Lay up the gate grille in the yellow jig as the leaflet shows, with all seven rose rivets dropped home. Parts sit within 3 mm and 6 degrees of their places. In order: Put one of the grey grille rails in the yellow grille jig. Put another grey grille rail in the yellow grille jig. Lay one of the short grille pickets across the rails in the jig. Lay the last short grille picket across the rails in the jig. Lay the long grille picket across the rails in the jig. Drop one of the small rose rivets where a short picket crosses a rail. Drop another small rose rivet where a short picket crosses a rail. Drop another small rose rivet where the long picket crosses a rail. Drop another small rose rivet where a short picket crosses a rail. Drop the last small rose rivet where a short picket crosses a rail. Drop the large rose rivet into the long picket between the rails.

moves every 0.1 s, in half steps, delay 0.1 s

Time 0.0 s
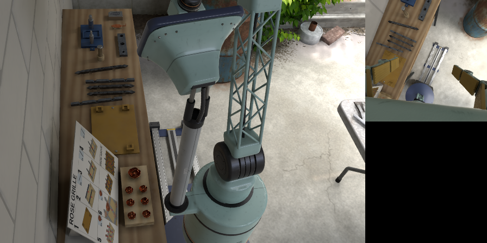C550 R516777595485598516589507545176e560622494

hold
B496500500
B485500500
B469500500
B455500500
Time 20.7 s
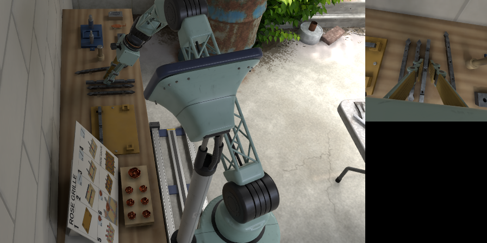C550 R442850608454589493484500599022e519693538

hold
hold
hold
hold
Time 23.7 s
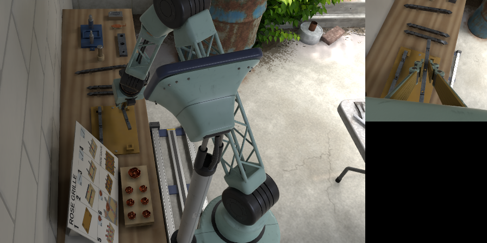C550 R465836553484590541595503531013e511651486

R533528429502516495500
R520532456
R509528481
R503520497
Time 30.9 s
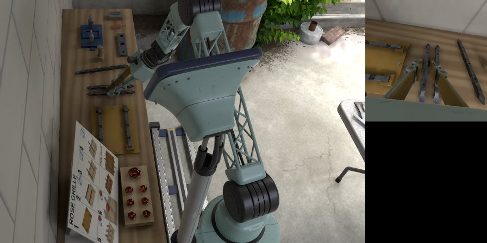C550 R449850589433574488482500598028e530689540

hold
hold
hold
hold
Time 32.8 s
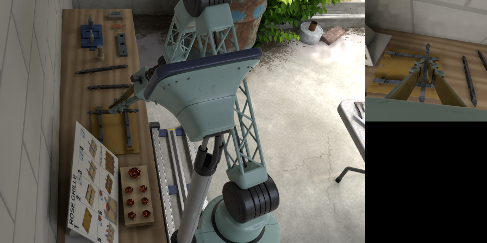C550 R457837545433574491484498599013e531663517

R518504384
R515510398
R513516418
R508520453
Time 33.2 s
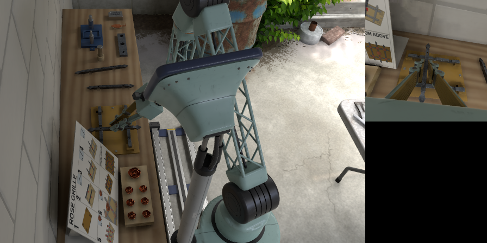C550 R461837522433574491484498599013e528659511

R502520480
R501514497
R500508500
hold
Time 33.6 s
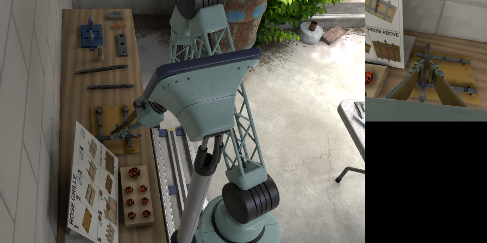C550 R462841516434574488482500598013e525662513

hold
hold
R500502500
R500506500498502501500
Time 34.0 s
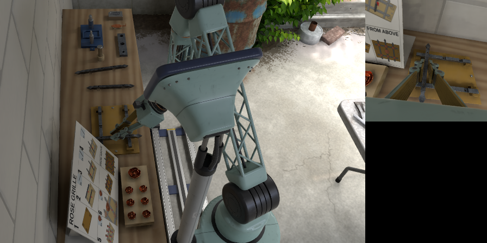C550 R462842516434574488482500598013e525662513

R500510500
R500514500
R500516500
R501516502
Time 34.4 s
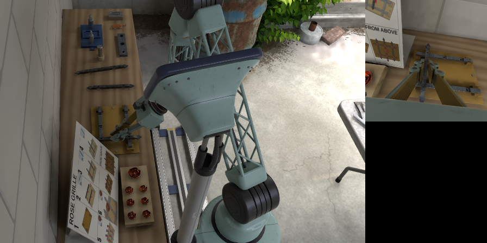C550 R462844516433574488483500599013e524664515

R502510499
R500506500
hold
hold
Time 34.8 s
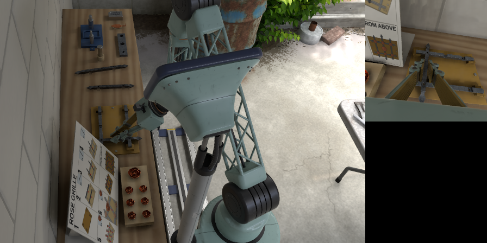C550 R462846516433574488483500599013e523666517

hold
R500502500500500500515
hold
hold
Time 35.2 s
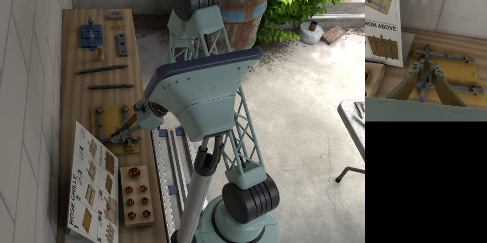C550 R462846516433574488483500599016e523666517

hold
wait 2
R500492500
R500476500
R499464509
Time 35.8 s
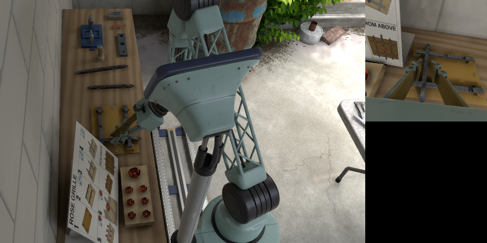C550 R462846516433574488483500599028e523666517

R496462526
R492470553
R489482581
R485492602
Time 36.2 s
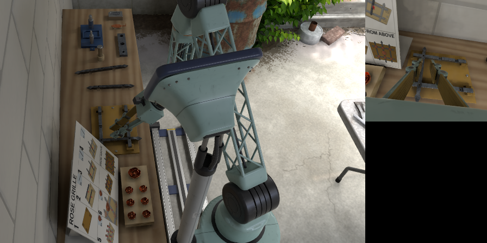C550 R461839521433574489483500599028e527660513

R482498610501500502500
R483498612502500504500
R484500614502502504500
R483498612
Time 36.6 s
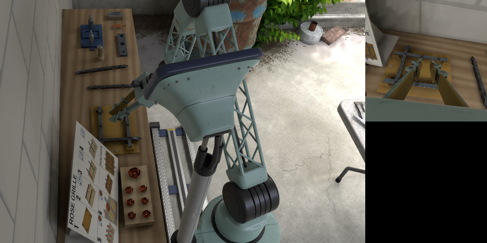C550 R457838543433573487482501598028e531664519

R480500611502504504500
R481500613
R481500613504504505500
R483500612
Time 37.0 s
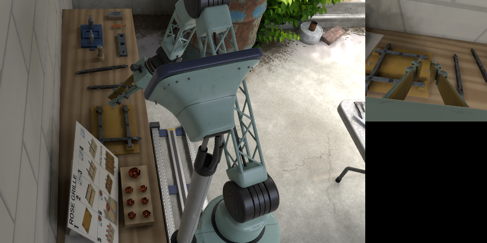C550 R454838566433572486482502598028e533672528

R483500612504504505500
R481506608
R481512604
R485520581
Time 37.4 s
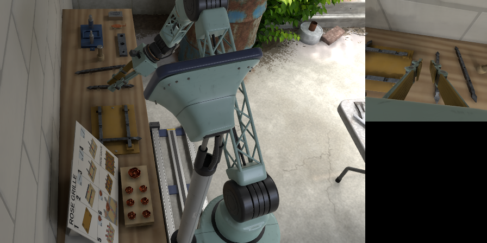C550 R450838589432572486482502598028e533682536

R491528550
R495526519504504505500
R496516506
R498508501
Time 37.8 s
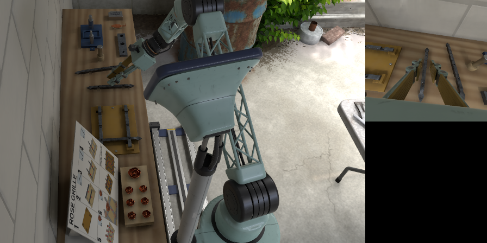C550 R448843601431571487482501598028e533691543

hold
hold
hold
R496516495
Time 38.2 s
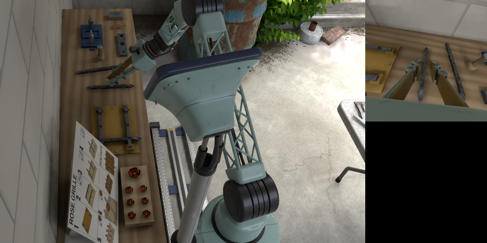C550 R448844601430571488483500599028e533691543

R494530492
R496534491
R500524496500500500500
R502514499
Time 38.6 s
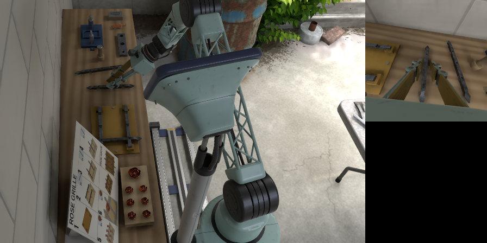C550 R447849599430571488483500599028e532694544

hold
hold
R500500500500500500472
R500500500
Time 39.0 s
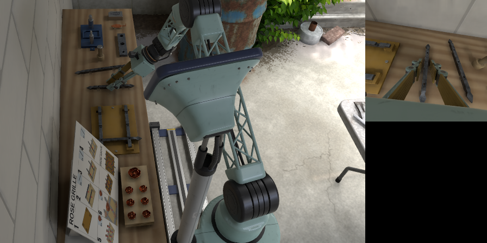C550 R447850599430571488483500599028e531695545

hold
hold
hold
hold
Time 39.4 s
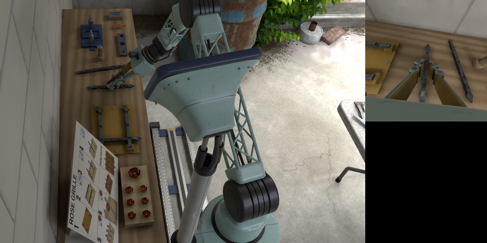C550 R447851599430571488483500599013e531695545

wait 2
R500484500
R499464498
R504442483
R508436462
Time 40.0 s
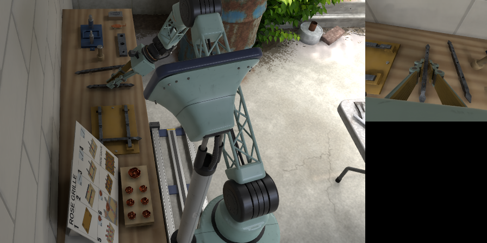C550 R447847599430570488483500599013e532693544

R511448430
R515468404
R518488390
R519494387
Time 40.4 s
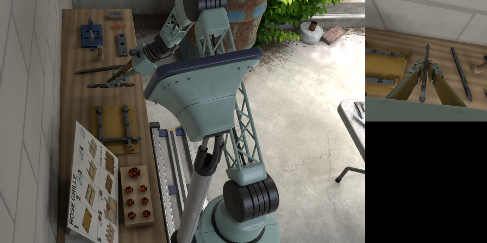C550 R450838586430571490485498599013e533679534

R518500385
R517504388
R515510404
R511516424
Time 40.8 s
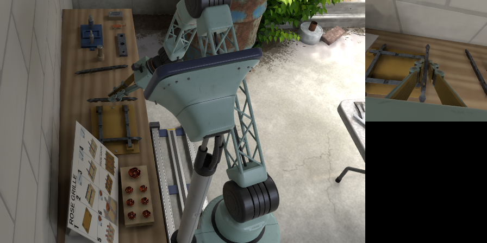C550 R454837564430570491485498599013e533670526

R505520456
R501520482
R500514496
R500506500
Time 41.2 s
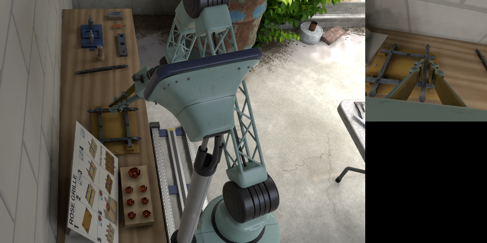C550 R456841553430571489484499599013e532670525

R501502502
hold
R500500500
hold
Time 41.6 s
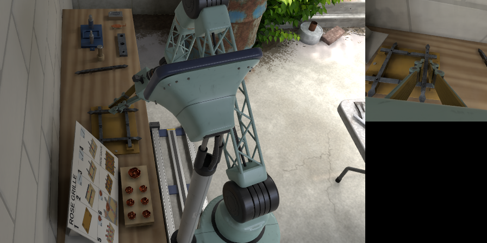C550 R456842553430571488483500599013e531671526

hold
R499502498
R499504498
R500508500
R502512499
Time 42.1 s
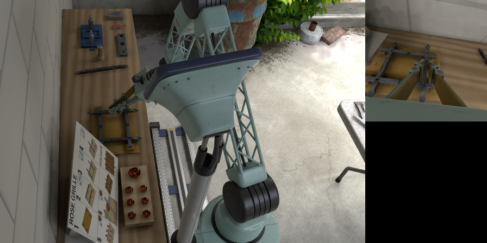C550 R455843553430571488483500599013e531672527

R500516500
R500516500
R500512500
R500508500
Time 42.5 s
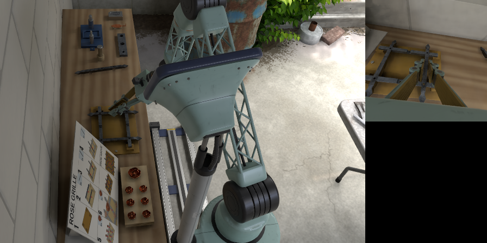C550 R456846553430571488483500599013e530674528

hold
hold
R500500500500500500515
hold
hold
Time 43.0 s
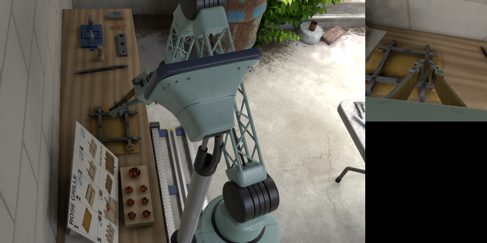C550 R456846553430570488483500599013e530675529

hold
hold
hold
R500492500
R500478500
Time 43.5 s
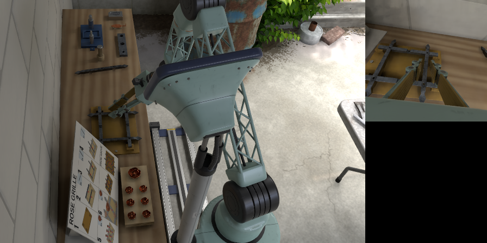C550 R456846553430570488483500599028e530675529

R499466507
R495464519
R487470545500498500500
R480480574500496500500
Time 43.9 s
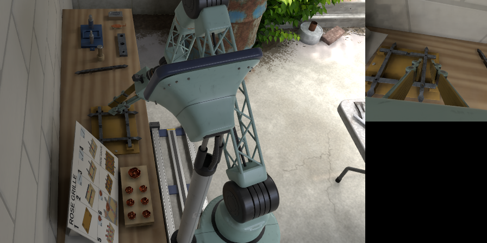C550 R455841555430571488483500599028e532671526

R475492594500494500500
R472498603500494500500
R472498603501496502500
R471500606501496502500
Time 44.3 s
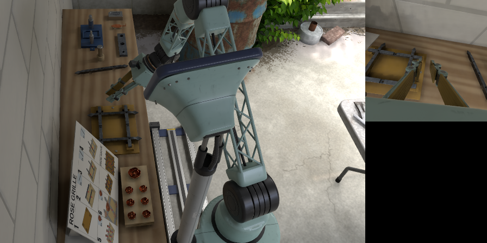C550 R450838572431571485479501598028e532676531

R471500604503496503500
R469500605503496503500
R471500604503496503500
R471502606503496503500
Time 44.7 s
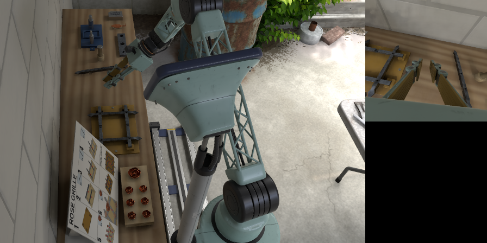C550 R444838593433571481474501596028e530687539

R469502605503498503500
R469502605504498505500
R469506600502498506500
R471514595502500506500
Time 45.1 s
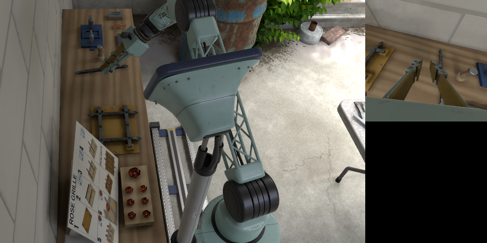C550 R438838615434572477469502595028e528703549

R478522575
R486530543
R493526518
R496516506504504505500
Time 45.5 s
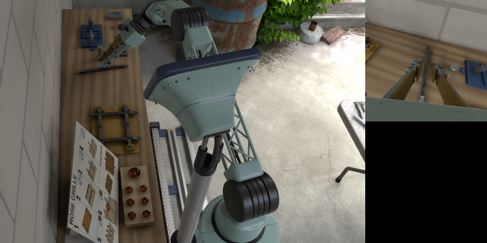C550 R434842630435572475467502594028e526720556

R499506503
hold
R500502500
hold
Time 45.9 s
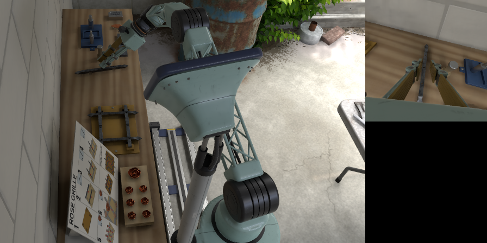C550 R433844631433571478468500595028e527721557

hold
R497514493
R494528487
R493534490
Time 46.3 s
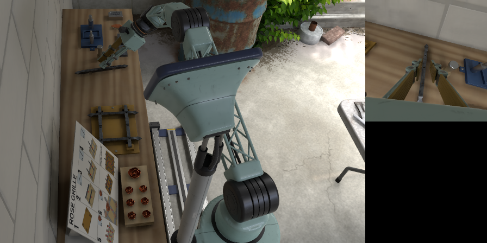C550 R433845630433571478469500595028e526721557

R498526496
R500514500
hold
hold
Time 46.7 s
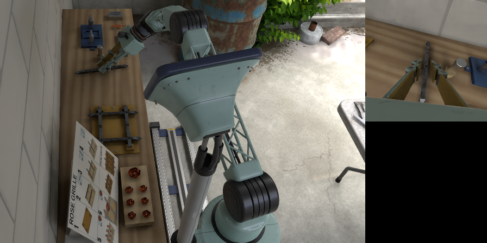C550 R433851629433570478469500595028e525724557

R500500500500500500472
R500500500
hold
hold
